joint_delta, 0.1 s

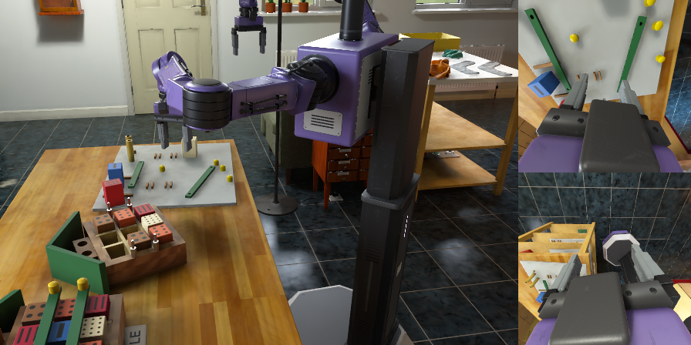R joints 144 36 41 88 100 101 -142, 529 -244 278, 0 0 -100, -62 -79 0, 94. L joints 108 81 74 124 -51 -110 2, 408 327 121, -1 0 -100, -97 -25 1, 59. Torso joints 739. Base. Camera -406 1239 596, 47 -78 -42, -86 -52 0

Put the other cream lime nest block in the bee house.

R500500500500500500499500 L500351488444497558635500 B500500500
